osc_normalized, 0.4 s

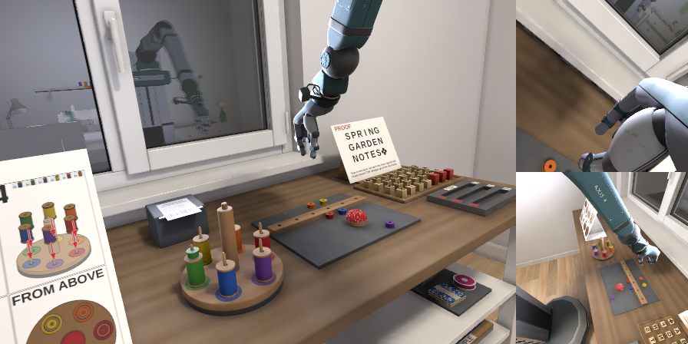R 720 -17 163, -1 0 -100, 100 -5 -1, 16, tips 15 25 125, 15 69 126, 7 43 74. Base. Camera 97 427 323, 87 -42 -26, -45 -89 -9

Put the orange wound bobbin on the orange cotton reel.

[0.005, -0.013, -0.537, 0.000, 0.000, 0.000, 0.67, 0.000, 0.000, 0.000, 0.000, 0.000, 0.000, 0.000, 0.000, 0.000, 0.000, 0.000, 0.000]
